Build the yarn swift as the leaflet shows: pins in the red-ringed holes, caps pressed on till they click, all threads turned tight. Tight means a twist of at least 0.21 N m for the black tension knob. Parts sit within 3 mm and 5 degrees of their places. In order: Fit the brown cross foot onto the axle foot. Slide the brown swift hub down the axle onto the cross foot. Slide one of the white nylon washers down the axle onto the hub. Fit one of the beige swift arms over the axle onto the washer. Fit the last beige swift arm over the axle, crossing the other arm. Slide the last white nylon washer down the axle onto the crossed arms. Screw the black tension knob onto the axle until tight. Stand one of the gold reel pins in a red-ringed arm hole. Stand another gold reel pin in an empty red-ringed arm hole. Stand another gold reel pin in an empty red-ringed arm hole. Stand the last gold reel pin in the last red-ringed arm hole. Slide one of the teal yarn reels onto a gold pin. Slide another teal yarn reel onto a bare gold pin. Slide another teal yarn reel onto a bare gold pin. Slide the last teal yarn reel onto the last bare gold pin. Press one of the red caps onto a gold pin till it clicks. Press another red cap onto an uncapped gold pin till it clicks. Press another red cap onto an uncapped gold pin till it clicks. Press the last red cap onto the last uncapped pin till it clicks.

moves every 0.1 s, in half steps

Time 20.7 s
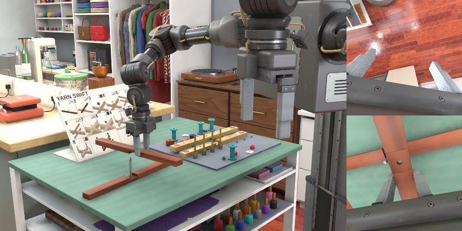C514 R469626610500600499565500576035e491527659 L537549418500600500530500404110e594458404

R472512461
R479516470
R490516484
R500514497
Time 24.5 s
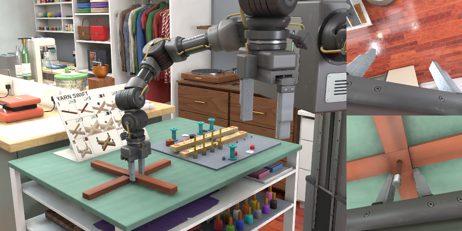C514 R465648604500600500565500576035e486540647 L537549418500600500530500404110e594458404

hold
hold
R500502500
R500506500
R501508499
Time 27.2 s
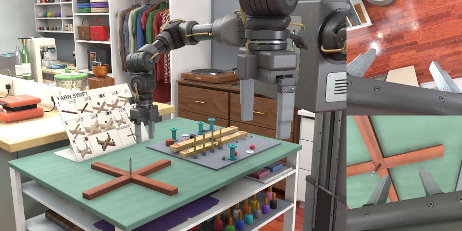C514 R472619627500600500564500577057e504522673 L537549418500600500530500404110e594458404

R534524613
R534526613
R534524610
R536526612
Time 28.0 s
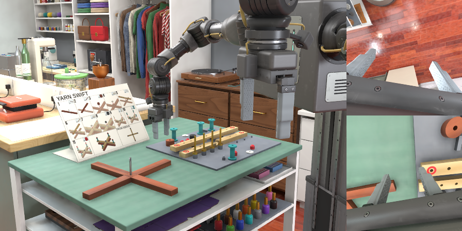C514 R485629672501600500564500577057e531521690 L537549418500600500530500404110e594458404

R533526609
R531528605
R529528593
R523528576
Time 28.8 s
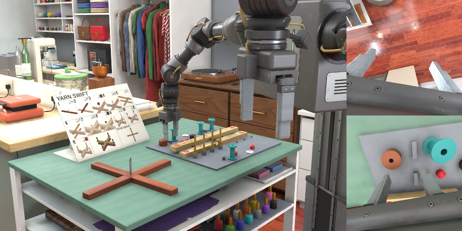C514 R495640704500600500563500578057e534522691 L537549418500600500530500404110e594458404

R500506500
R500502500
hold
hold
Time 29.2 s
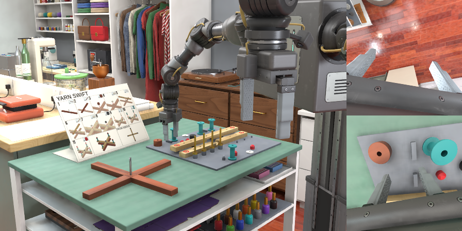C514 R496640704500600500563500578057e533522691 L537549418500600500530500404110e594458404

R497488500
R489480500
R463484500
R439496502
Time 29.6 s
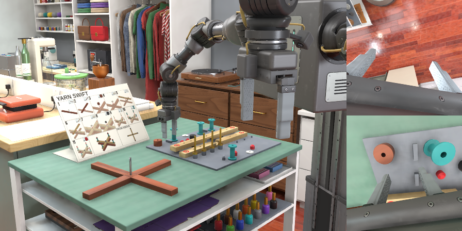C514 R493638705500600500563500578057e533522691 L537549418500600500530500404110e594458404

R431508502
R438518503
R463528503
R484532501500500500500
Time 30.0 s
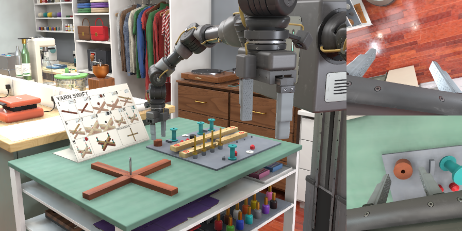C514 R481640705500600500563500578057e522528686 L536549418500600500530500404110e594458404

R499530501
R500524500
R500516500
R499510499
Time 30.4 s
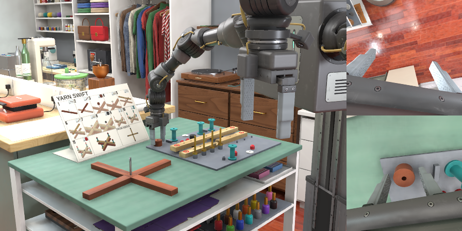C514 R480646705500600500563500578057e519531683 L537549418500600500530500404110e594458404

hold
hold
hold
R501498501500500500460
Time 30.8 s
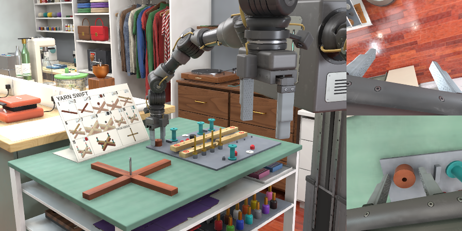C514 R480647705500600500563500578057e519532683 L537549418500600500530500404110e594458404

R500500500500500500460
R500500500500500500460
hold
hold
hold
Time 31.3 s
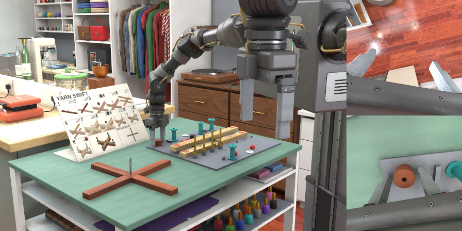C514 R480647705500600500563500578047e519532683 L537549418500600500530500404110e594458404

R500500500500500500460
R500500500500500500490
R500494500500500500490
R500482500500500500490
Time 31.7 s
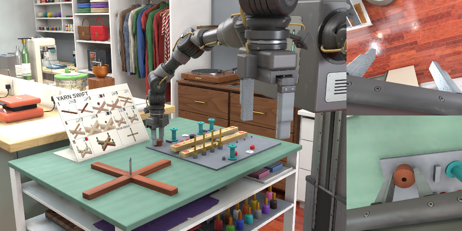C514 R480647705500600500563500578038e519532683 L537549418500600500530500404110e594458404

R500466497
R499452493
R497450483500498500500
R496460470
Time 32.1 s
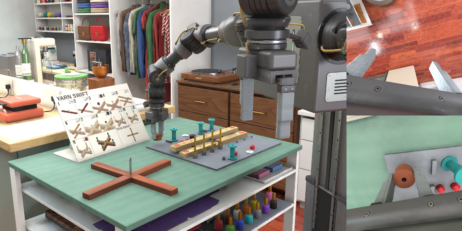C514 R480638704500600500563500578038e523526686 L537549418500600500530500404110e594458404

R494468452500494500500
R490472434499492499500
R486472415499488499500
R484474400499486499500
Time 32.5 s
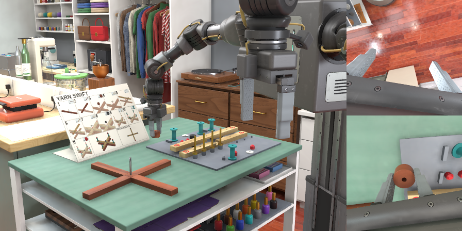C514 R478632691500600500558500581038e526523688 L537549418500600500530500404110e594458404

R483476393500486500500
R481478388500486500500e475494489
R481480386500484500500e465494482
R481482388499484499500
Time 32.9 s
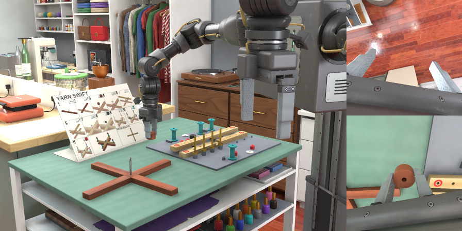C514 R475628672500600500551500586038e521522686 L537549418500600500530500404110e594458404

R483486387499484499500
R483486387499486499500
R483486387500486500500
R481488388500486500500
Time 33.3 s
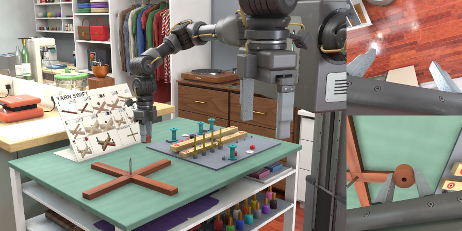C514 R471625646500600500540500592038e511523679 L537549418500600500530500404110e594458404

R481490388500484500500e435498446
R483490387499484499500
R484492394500486500500
R486496407500488500500
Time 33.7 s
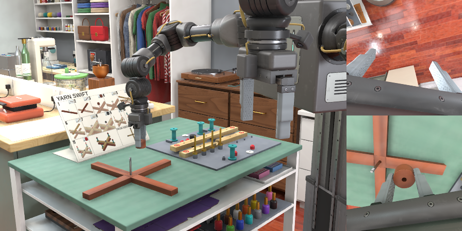C514 R467623624500600500530500595038e497523667 L537549418500600500530500404110e594458404

R488498424500490500500
R490502439499492499500
R493504456
R496508470
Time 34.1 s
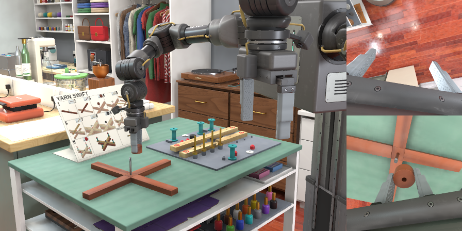C514 R465623611501600500525500597038e490525658 L537549418500600500530500404110e594458404

R499508482499500501500
R499506490
R500502497
hold
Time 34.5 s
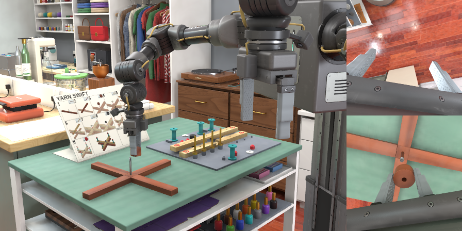C514 R464624608500600499525501597038e489526656 L537549418500600500530500404110e594458404

hold
R492502503
R482504504
R475506506501500501500
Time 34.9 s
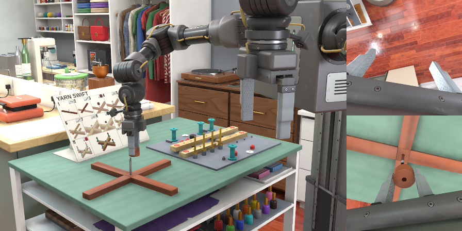C514 R462625609500600499525501597038e488526656 L537549418500600500530500404110e594458404

R473508507
R480512506
R492514503
R499512501
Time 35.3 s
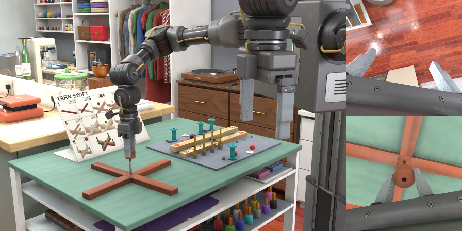C514 R459627610500600500525500597038e487527654 L537549418500600500530500404110e594458404

R501508501
hold
R500502500
hold
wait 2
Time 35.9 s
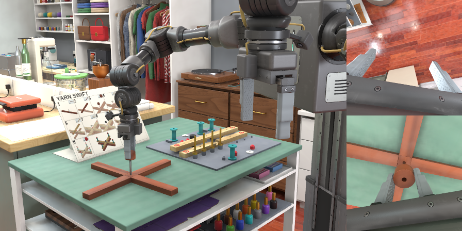C514 R459628610500600500525500597038e487528654 L537549418500600500530500404110e594458404

R501506499
R501510499
R500512500501500499500
R500510500
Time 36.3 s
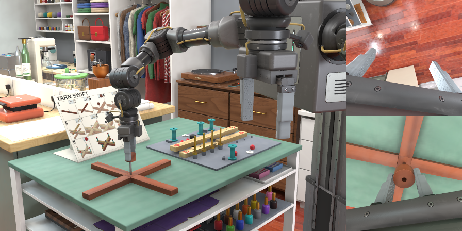C514 R459630610500600500525500597038e487529653 L537549418500600500530500404110e594458404

R500510500
R500508500
hold
hold
hold
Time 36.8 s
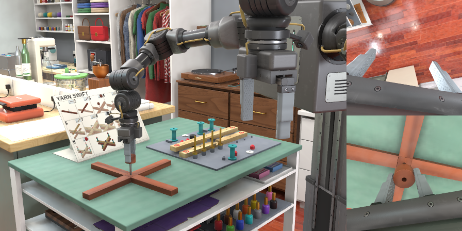C514 R459631610500600501525499597038e487530652 L537549418500600500530500404110e594458404

R501508501
R501520501
R500536500
R500546500
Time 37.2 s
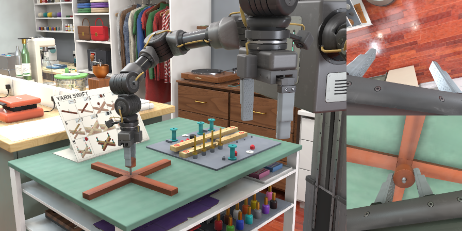C514 R459636610501600501525499597038e487532652 L537549418500600500530500404110e594458404

R500546500e496522484
R500536500e497516489
R500526500e499512493
R501518499e501508499
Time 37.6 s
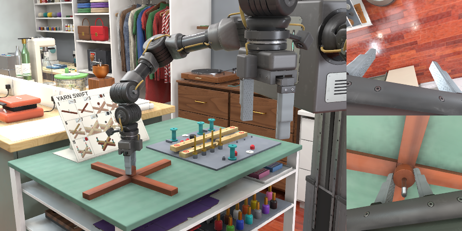C514 R459644610500600500525499597038e486536649 L537549418500600500530500404110e594458404

R501510499
hold
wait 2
R501502501500500500517
hold
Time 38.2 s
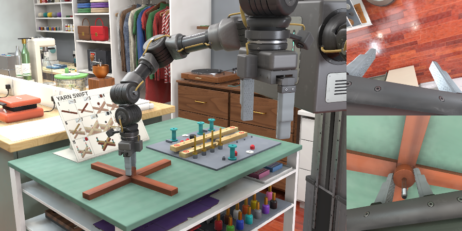C514 R459644610500600500525500597038e486536649 L537549418500600500530500404110e594458404

hold
hold
R500494500
R499482499
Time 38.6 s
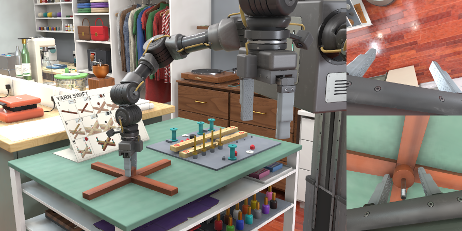C514 R459644610500600500525500597055e486536649 L537549418500600500530500404110e594458404

R504470501
R513464504
R530468510500498500500
R548476517
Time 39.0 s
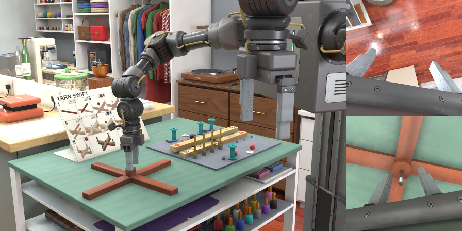C514 R461639610500600500525500597055e488533653 L537549418500600500530500404110e594458404

R568482525500496500500
R588484531499494499500
R602488536499492499494
R608490539500490500500e551488562
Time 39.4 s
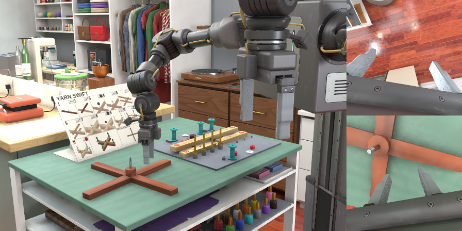C514 R478634617500600500521500598055e496531664 L537549418500600500530500404110e594458404

R608492542500490500500e553486558
R606494543500490497500
R605496545500492497500
R605496545500492500500
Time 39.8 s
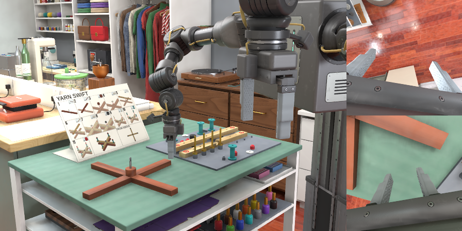C514 R500633625500600500514500599049e507529676 L537549418500600500530500404110e594458404

R605494548500490500500
R603494552500490500500
R603494552499492499500
R602494553499492499500
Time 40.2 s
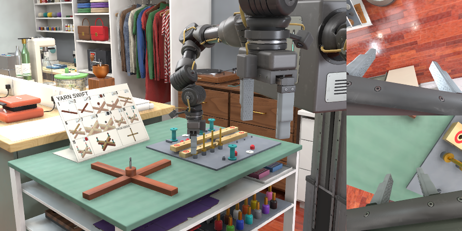C514 R518632634500600500508500600049e524527687 L537549418500600500530500404110e594458404

R601494558500490500500
R599494559500490500500
R596494562500492500500
R595494563500492500500e586438521
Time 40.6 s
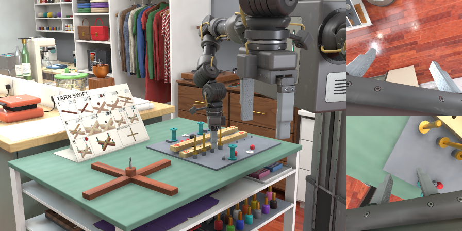C514 R539631645500600500502500600049e544517695 L537549418500600500530500404110e594458404

R594496565500490500500e558440510
R592496566500490500500e531444503
R589500569500490500500e508458500
R588504570499490501500e484486496
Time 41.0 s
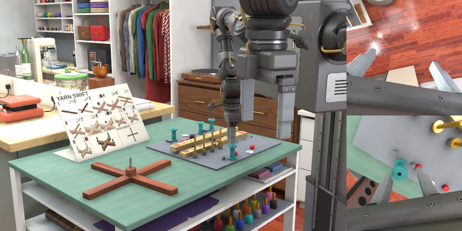C514 R560630660501600501495499600049e552507696 L537549418500600500530500404110e594458404

R582514568499492501500e465516496
R577524562500492500500e458550494
R560532551501494501500e462570496
R543538534501496501500
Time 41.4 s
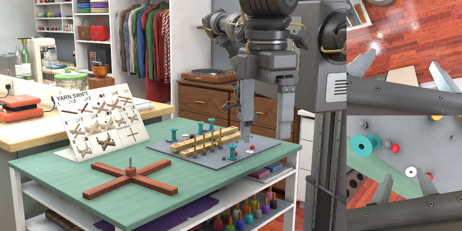C514 R576635673501600500489500599049e545514695 L537549418500600500530500404110e594458404

R526536520
R511532508500498500500
R506522503
R503514500500500500500
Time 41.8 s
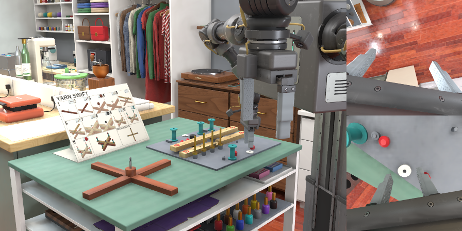C514 R579641675500600500488500599049e542524694 L537549418500600500530500404110e594458404

hold
R499502501
hold
R500500500
hold
R501500499
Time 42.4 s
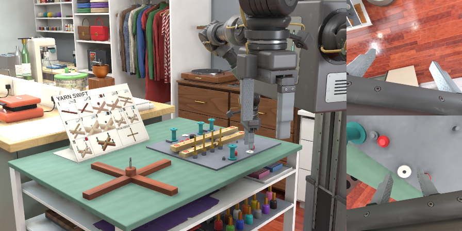C514 R579642676500600500488500599049e542525694 L537549418500600500530500404110e594458404

R504504499
R508512500
R508524500e506528497
R504532499e508530497
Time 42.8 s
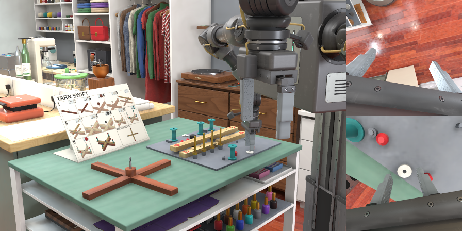C514 R580644675500600500488500599049e542528693 L537549418500600500530500404110e594458404

R503528500
R497520500
R499510501
hold
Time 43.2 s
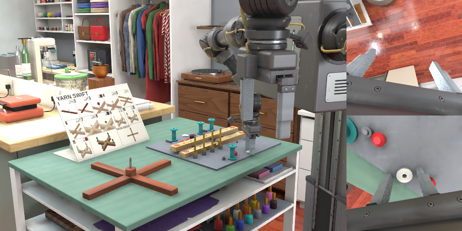C514 R581649675500600500488500599049e543532693 L537549418500600500530500404110e594458404

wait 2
R500500500500500500460
R500500500500500500460
R500500500500500500460
R500500500500500500460
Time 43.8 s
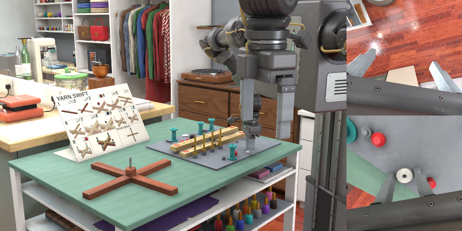C514 R581649675500600500488500599032e543532693 L537549418500600500530500404110e594458404

R500500500500500500468
hold
R500492500
R500480500
